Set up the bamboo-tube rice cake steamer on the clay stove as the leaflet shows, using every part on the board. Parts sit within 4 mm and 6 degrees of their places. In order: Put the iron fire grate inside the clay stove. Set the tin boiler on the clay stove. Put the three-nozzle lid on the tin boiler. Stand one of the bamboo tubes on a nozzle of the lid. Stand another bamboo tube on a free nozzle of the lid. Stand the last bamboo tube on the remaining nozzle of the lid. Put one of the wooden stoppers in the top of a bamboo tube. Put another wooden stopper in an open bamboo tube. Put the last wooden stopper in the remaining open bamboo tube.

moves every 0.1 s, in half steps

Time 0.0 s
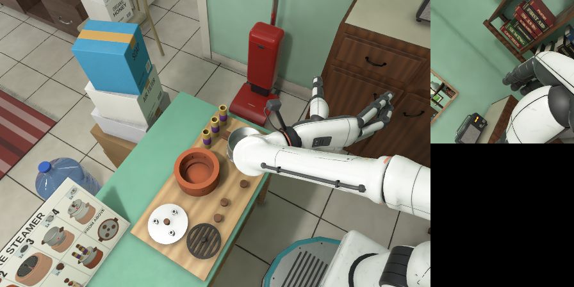C560 R577645368550509586587490451136t521485675i530648677m506649678r482650673l460647646e592600276

hold
R502498501
Re503508497
R501498498e510520493
R501498498e512528492
Re512530492
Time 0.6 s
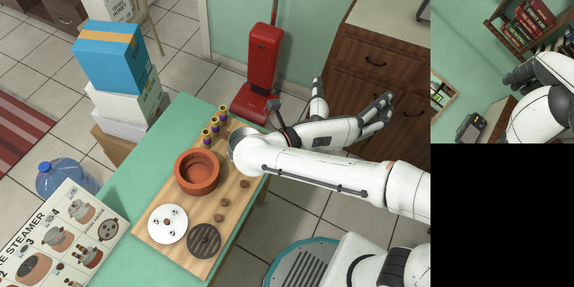C560 R577645368549510586587490451136t521485675i530648677m506649678r482650673l460647646e594604275

Re512532492
Re510534492
Re510532493
R502500501e506526496
R502500501e503518497
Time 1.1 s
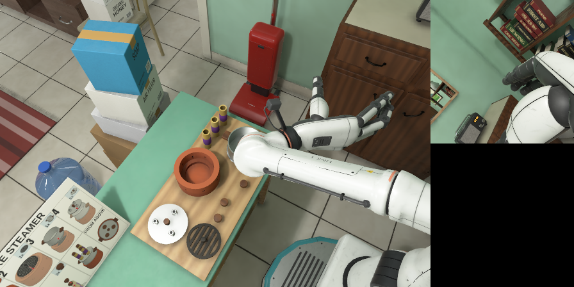C560 R577645368549510586587490451136t521485675i530648677m506649678r482650673l460647646e596612273

hold
hold
hold
hold
hold
R502500501
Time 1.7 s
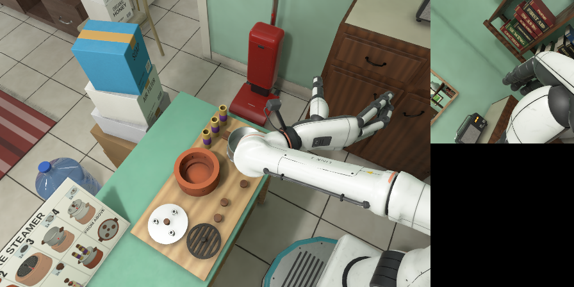C560 R577645368550509586587490451136t521485675i530648677m506649678r482650673l460647646e597613273

Ri501500500r500495501
Ri502500500m501500500r500467498l501482507
Ri503500500m502500500r502420471l506440504
Rm503500500r503418436l510413471
Rr503451429l507433437
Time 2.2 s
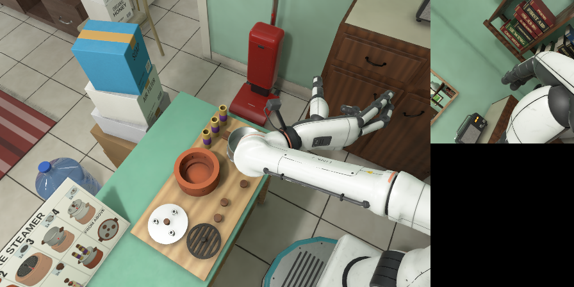C560 R578645368550509586587490451136t521484675i533648677m508649678r484560625l468565633e597613273

Rr502489454l503473440
Rr501500483l500499468
Ri501500500r500501496l501501494
R499498497498498499500t500504501i501493501m500496500r500500498l501501497
R493496497492494498500t500509501i500488501m500491500
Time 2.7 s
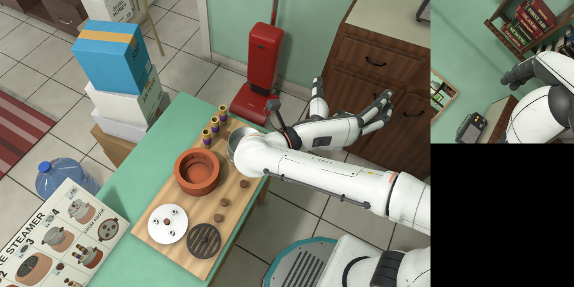C560 R577645368549510587587489452136t521487676i534643678m509647678r486558594l470555586e597613273

R485492493486488498500t500511501i500486500m500488500
R478490490479484497500t500513500i500489500m500488500
R473488487474480499500t500512500i500488500m500488500
R467490489472478498500t500512500i500487500m500488500
R467492489472476498500t500513500i500488500m500488500
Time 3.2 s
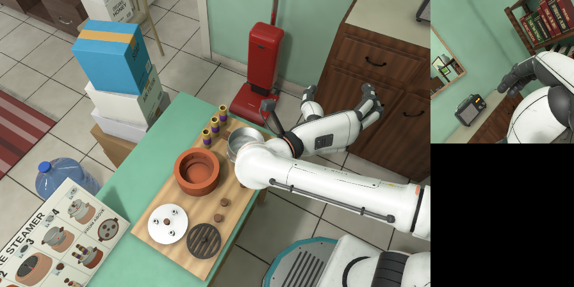C560 R569643366534529589593479472096t522507677i533621678m509627678r486557594l470556585e603613268

R467494489472474498500t500512500i500488500m500488500
R470494488472474498500t500511500i500488500m500488500
R471496491473474496500t500510500i500488500m500488500
R471498491473474496500t500510500i500488500m500488500
R471500491475474497500t500510500i500488500m500488500
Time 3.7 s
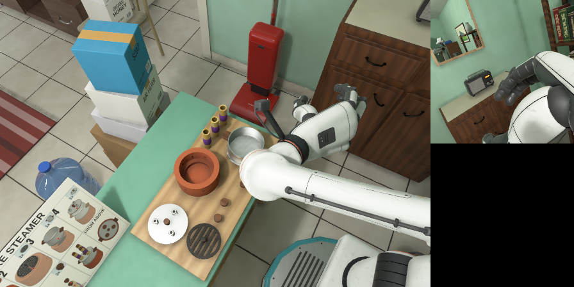C560 R559644363514551585596472501059t522524677i534602678m509607678r486557594l470556585e612613264

R470500493474472499500t500509500i500495500m500488500
R472500494473472496500t500510500i500495500m500495500
R475502493473472496500t500509500m500495500
R474504495475472497500t500502499i500496499m500497499r500500499l500500499
R476504495476472495500t500499500i500499500m500499500r500499500
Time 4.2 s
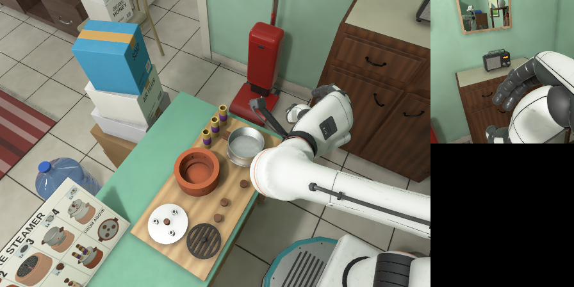C560 R550646361496571571591473532039t522535676i534594678m509596677r486557593l470556585e618614262

R476504495476470495500t500501500i500499500m500499500
R476506495478470496500t501513498i499495499m500495499r500500498l501500498
R475508497478468494500t500500501i500501500m501500500r500500499l501500500
R477508498478468494500t499499500m500501500r500500501l500500501
R478510496480470495500t499496501i501503501m500502501
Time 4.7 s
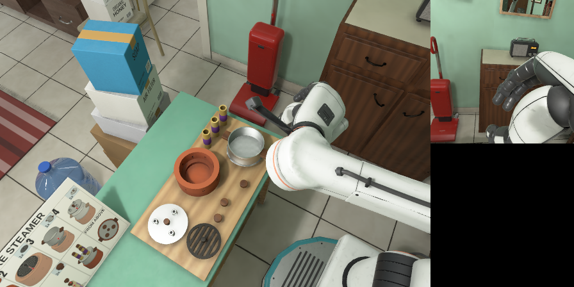C560 R542649359483584551576479561037t521537676i533595678m509596678r486557594l470556584e623615259

R476512495481468493500
R475514497483468494500
R475516497483468494500
R475518497485466495500
R476520495485466495500
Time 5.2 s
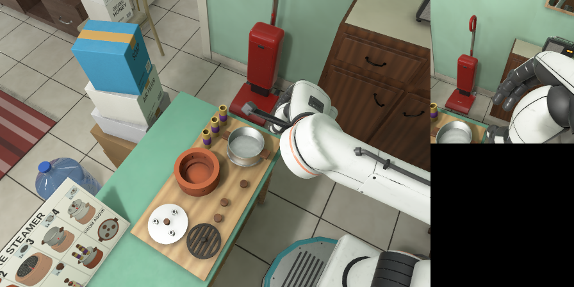C560 R534654357476592530552486584036t521538677i534595678m509596678r486557594l469556585e624616256

R476524495485466493500
R474526495487466494500
R472528494488466497500
R474530495490466498500
R474534495491464496500
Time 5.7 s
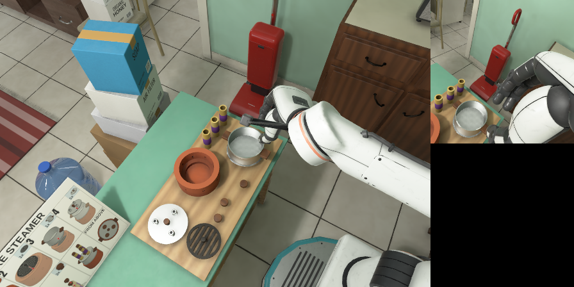C560 R526662354475596510521495598036t521538677i534595678m509596678r486557594l469556585e623616255

R473536492491464496500
R472540489492464498500
R472542489494464499500
R472544489494464499500
R471546487494464499500
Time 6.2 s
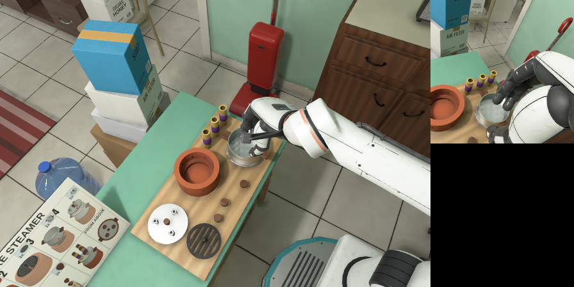C560 R517673350478597495486502599036t521538677i534595678m509596678r486557594l469556585e620615255

R472550485496464500500
R472552485495464502500
R471556482495464502500
R470558480497464503500
R469562477498466504500
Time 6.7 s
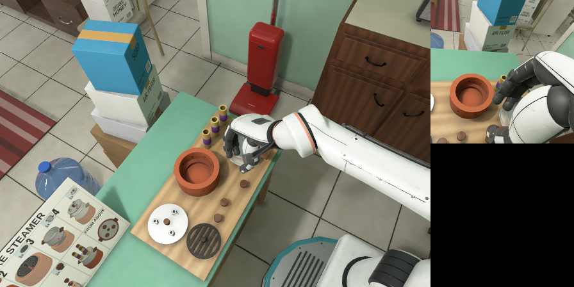C560 R508688344482597484452506588036t521538677i534595678m509596678r486557594l469556585e615614257

R468566474498466504500
R469570472498464504500
R469570471498464504500
R470570469498468504500
R469572466498470504500
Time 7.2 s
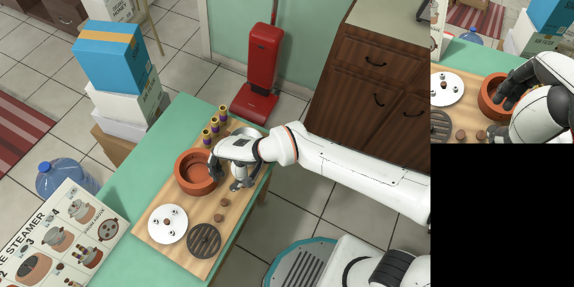C560 R499706336487597478426505567036t521538677i534595678m509596678r486557594l469556585e608613264

R470574464500470504500
R476564467500474504500
R488538479499486502500
R498510495499496502500
hold
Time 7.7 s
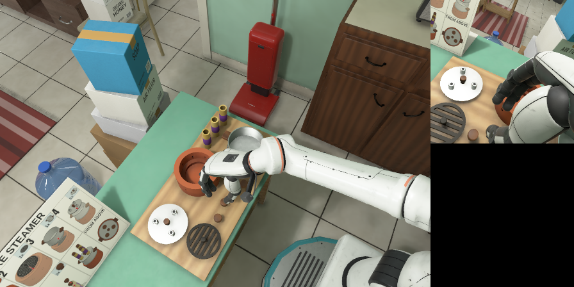C560 R494717331489597477416504555036t521538677i534595678m509596678r486557594l469556585e602613270

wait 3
R503500499
hold
hold
R489530482500488500500
R475560464502474501500
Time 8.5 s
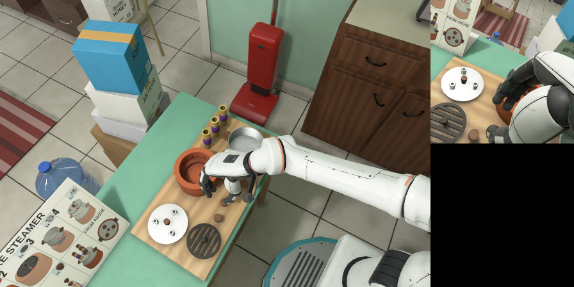C560 R493719329490597477415503552036t521538677i534595678m509596678r486557594l469556585e601613271

R467578456502468501500
R467574456501470503500
R469574453503470503500
R471572454503472503500
R473572454503474503500
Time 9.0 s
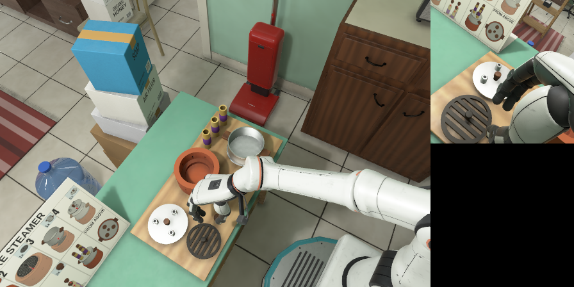C560 R484739318496597477403503526036t521538677i534595678m509596678r486557594l469556585e587615280

R474568457503474503500
R481554465503480503500
R488540473503486503500
R494518484
R500504496501498503500
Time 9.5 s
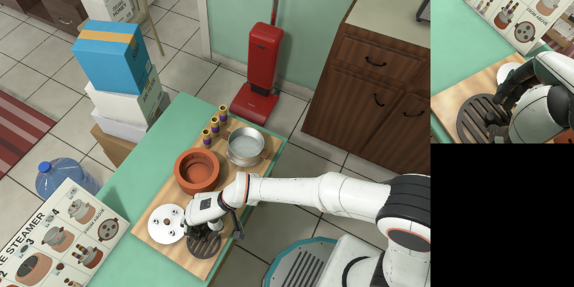C560 R479753310499598479400501509036t521538677i534595678m509596678r486557594l469556585e576619285

hold
hold
hold
hold
R496508494
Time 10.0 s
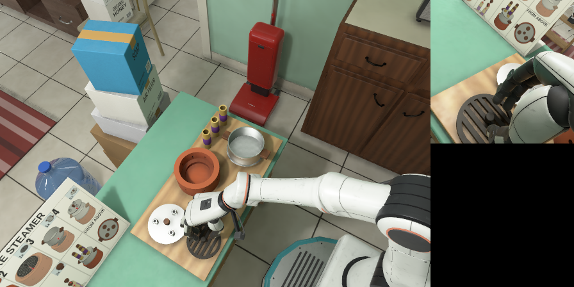C560 R479753310498598479400500509036t521538677i534595678m509596678r486557594l469556585e576619285

R492520488
R494526489
R499526493t500503500i500497500m500497500
R502524496t500506500i500494500m500495500
R503516499m500495500
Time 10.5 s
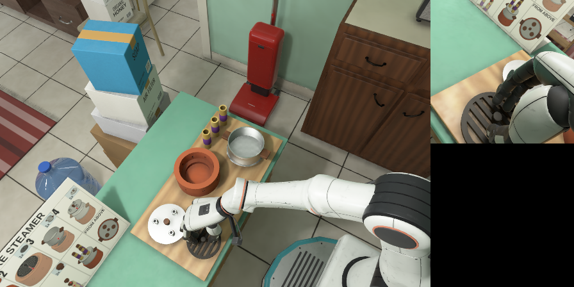C560 R478759307498598479400500509031t521540677i534592678m509593678r486557594l469556585e572621287

R503508499t500505500i500494500m500495500
Rt500504500i500494500m500495500
Rt500504500i500494500m500495500
Rt500504500i500494500m500494500
Rt500504500i500494500m500493499
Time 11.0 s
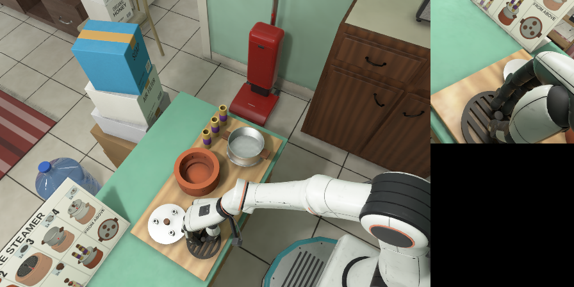C560 R477760307498598480400500509017t522547677i534583678m509588679r486557594l469556585e571622287

Rt500499500i500494500m500493499
Rt500499500i500493500m500492499
Ri499498500m500495500
Rt500502500i499497499m500499500
Rt501512497i498494497m500497498r500501498l501500498
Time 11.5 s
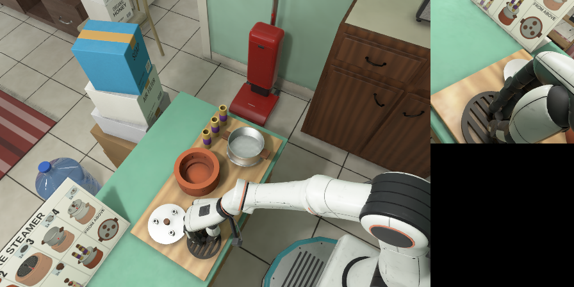C560 R478760307498598480400500509011t521546677i534577679m509580678r486557594l469556585e571622287

Rt502521494i498490496m499493496r500500496l501501496
Rt502525491i497487495m499489494r500500496
Rr500500496l501501496
Rt502521493m500490496r500500496l501501497
Rt502516495i498491497m500492497r500500496l501501497
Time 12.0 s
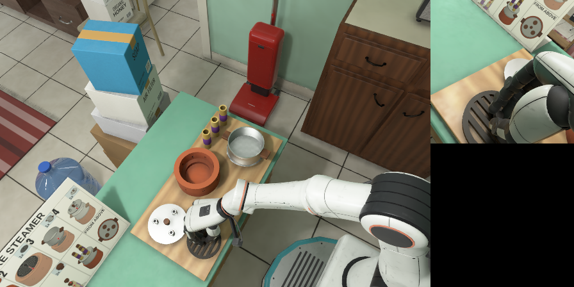C560 R478761307498598479400500509006t521550676i534575678m509579677r486557588l470557579e571622287

Rr500501496l500501497
Rr500501496l500500497
Rr499501496l500501497
hold
R500496500r499501497l500501497
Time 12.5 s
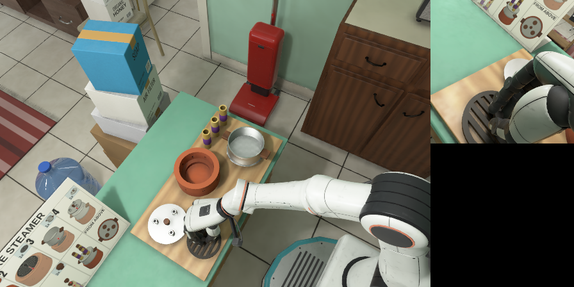C560 R478761307498598479400500509006t521550676i534575678m509579677r486558582l470559575e571622287

hold
Rr500502498l500501498
hold
hold
R502478501i497491496r499502499
R502454501
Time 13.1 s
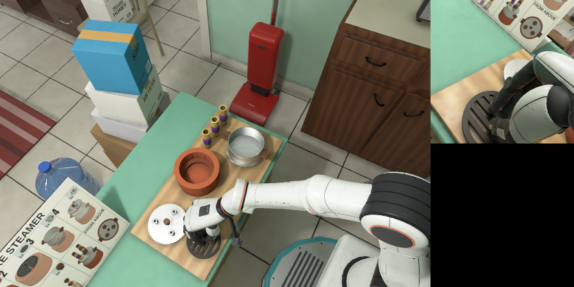C560 R478759307498598479400500509006t521550676i534575678m509579678r486560580l469560572e572621287

R502428505t502519494i497489496m499490496
R501412512t503521493i497488496m499489495
R497408525t503524492i496487495m499488494
R496418542
R494442570t502524492i496487495m500487494
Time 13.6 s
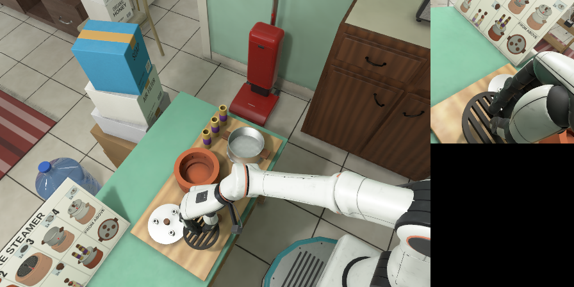C560 R477738312498598480400500509005t522551676i534574678m508579678r485561579l469560572e582617282

R492464595
R489482605
R489492610500498500500
R489496610
R491498610
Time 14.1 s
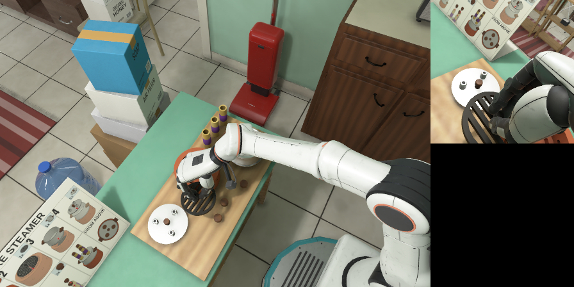C560 R475734340499598479400500508005t522551676i534574678m509579678r485561579l469560572e575622295

R491496606
R490496603
R491498592
R495504579
R497512549
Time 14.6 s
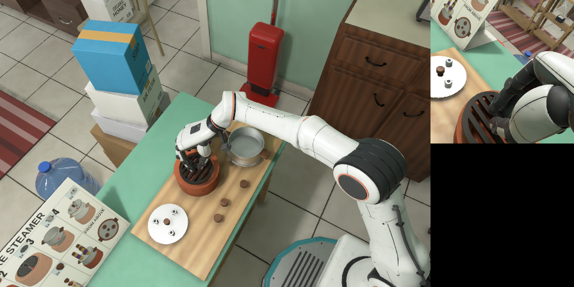C560 R472735367499598479400501508005t522551676i534574678m509579678r485561579l469560572e568633310

R500516524
R499510506
hold
R501496498
hold
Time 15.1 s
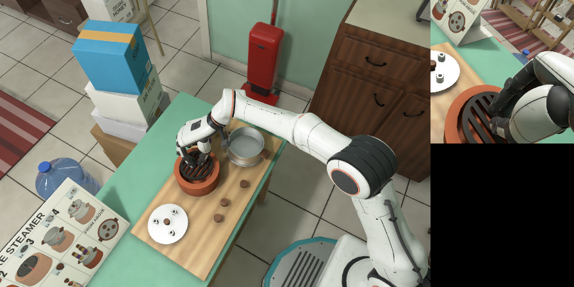C560 R472738370498598479400500508005t522551676i534574678m509579678r485561579l469560572e567635313

hold
hold
hold
R503496497
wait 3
R502502496503496503500
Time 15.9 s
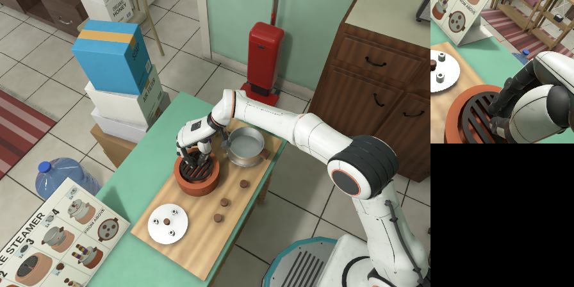C560 R472738370498598480400500508005t522551676i534574678m509579678r485561579l469560572e567635313

R502508492506494507500
R503514493505492509500
R503520495504492511500
R503530499504496506500
R503538499
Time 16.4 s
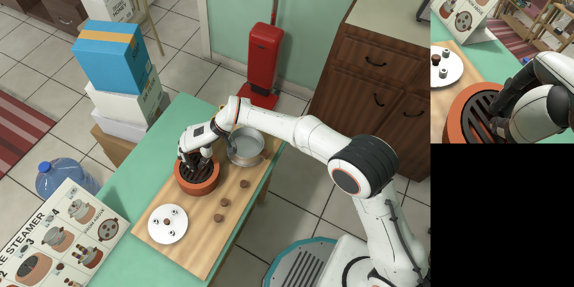C560 R472744369493598484400493502005t522551676i534574678m509579678r485561579l469560572e567635313

R503538499
R503532499
R503522499
R503516499
hold
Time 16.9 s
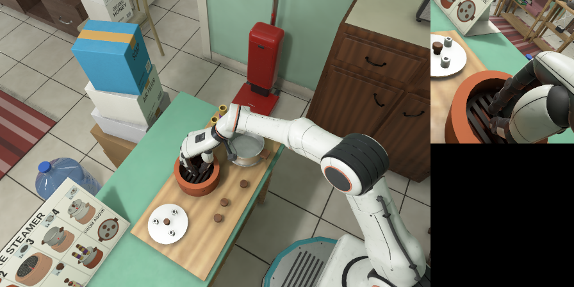C560 R472753369493598484400493502005t522551676i534574678m509579678r485561579l469560572e565638316

R501498498t502523492m499486493
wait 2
R503500499t501518494i497490496m499490495
Rt500506499i499497499m500496499
Rt500499500i500501500m500501500
Rt500499500i500501500m501501500
Rt500498500i500502500m500502500
Rt500498500i500502500m500502500
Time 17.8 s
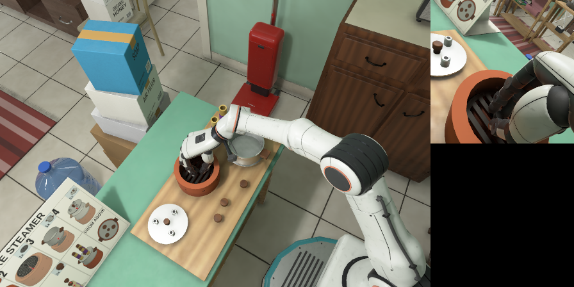C560 R472753369493598484400493502010t521549677i534577679m509582679r485561579l469560572e565638316

Rt500495500i501509501m500505500r500499502l500499502
R500496500t500494500i500513499m500508499l501496504
R502482501t500497500m500506499r500497508l500498506
R501464503t500501500i499504499m500502500r500498506l501498508
R502442505t500502500r501496506l501499506
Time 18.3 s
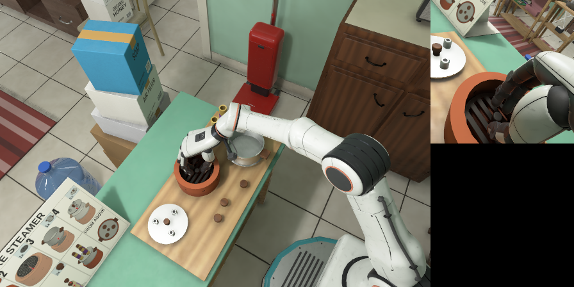C560 R472750369493598484400493502025t521544677i534590678m509589678r485558586l469557579e566637315

R501430507m500499500r501498505l501499505
R501430507i500499500
R499438506r500500503l501500502
R500450504r499501502
R501462503r499501502l501500501
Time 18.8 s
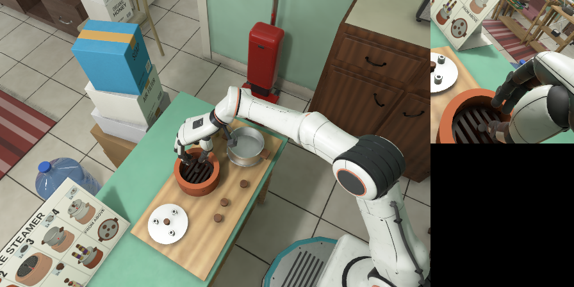C560 R472733371493599484400493502022t521545677i534588678m509588678r486556592l470556584e569633312

R502480501
Rr500501501
hold
hold
hold
Rt500494501i500509502m500504501r500500502
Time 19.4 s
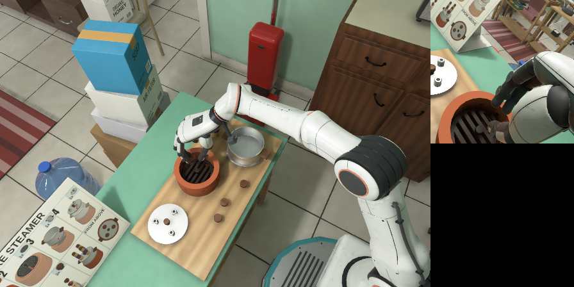C560 R472731372493598484400493502023t521545677i534589678m509588678r486557594l470556585e569633311

Rt499476503i499525504m500519503r500498519l501497507
Rt500455502i499545502m499532504r497515555l501500536
Rt501451498i497544498m497548500r494561574l496533564
Rt501464495i496529496r495588555l488582554
Ri497515496m498522498r499573520l489586521
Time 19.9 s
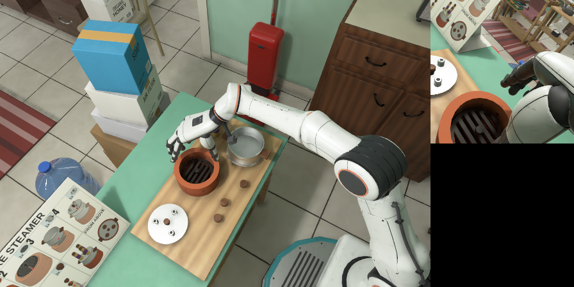C560 R472731372493598484400493502133t522488676i530643679m506641680r480628676l462612656e569633311

Rm499511498r502531501l495550497
Rm500507498r502512497l501516494
R504496502t500502501i500497501m500501499r501501498l501482506
R513494515496502498500t500508501i500491501m500493499r500494499l500495503
R526492530491506496500t500512501i500488501m500489500r500488500
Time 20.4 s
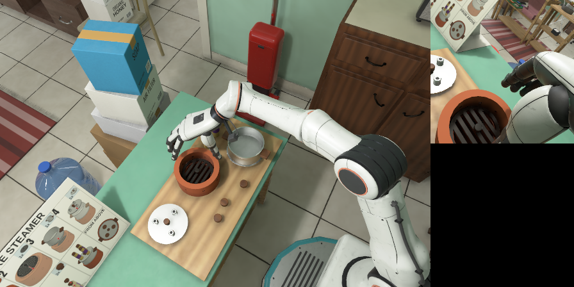C560 R474730374494598482400494503132t521489676i529640679m506643678r482642673l460633653e570633312

R542488548485514495500t500513501i500490500m500489500r500488500l500501500
R553486562479518493500i500491499m500488500r500488500l501491503
R557484568477522492500i500490500m500488500r500488500l500488503
R554488564476522491500t500503498i500490500m500488500r500488500l500488501
R553488562474524490500t500508499i500488500m500488500r500488500l499494499
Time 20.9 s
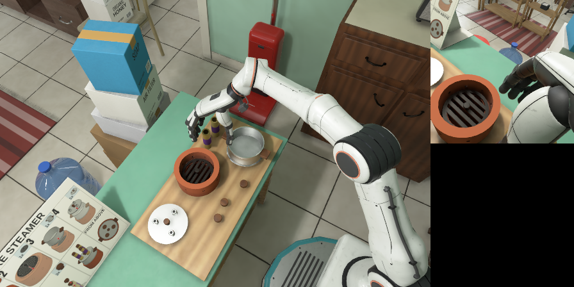C560 R488727389495593463402504522100t522502677i529624678m506624678r483622673l461617657e573639322

R550488558474524490500t500510500i500489500m500488500r500488500
R548488557475524493500t500512500i500489500m500488500r500488500l500494499
R549490556476524495500t500512500i500488500m500488500r500488500l500489500
R551490556475524497500t500511500i500488500m500488500r500488500l500489500
R553490557475526497500t500511500i500487500m500488500r500488500l500489500
